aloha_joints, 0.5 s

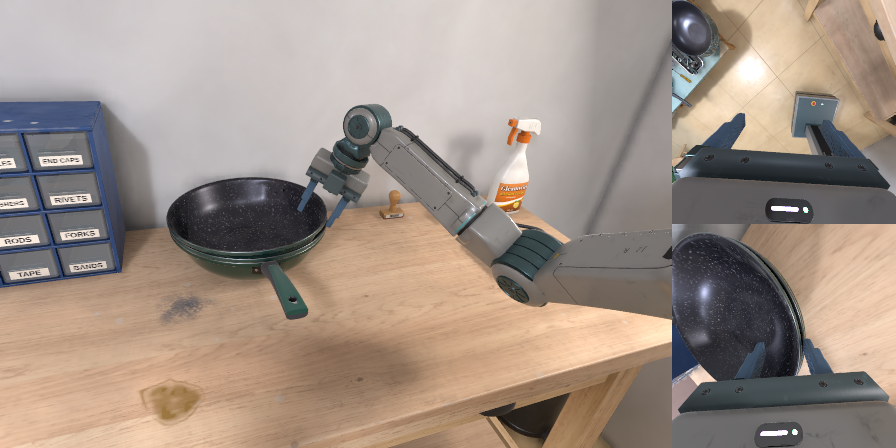R joints 37 40 78 45 -96 70, 676 -549 132, 38 10 -92, -89 -22 -39, 54. L joints -10 146 119 139 -56 19, 450 378 355, 0 0 -100, 0 -100 0, 110. Torso joints 796. Camera 343 140 555, 33 -80 -50, -90 -43 8
[-0.174, 2.556, 2.076, 2.433, -0.985, 0.326, 1.00, 0.640, 0.706, 1.355, 0.782, -1.668, 1.213, 0.49, 0.796]

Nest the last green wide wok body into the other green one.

[-0.173, 2.558, 2.077, 2.434, -0.984, 0.326, 1.00, 0.633, 0.724, 1.376, 0.803, -1.678, 1.226, 0.77, 0.796]
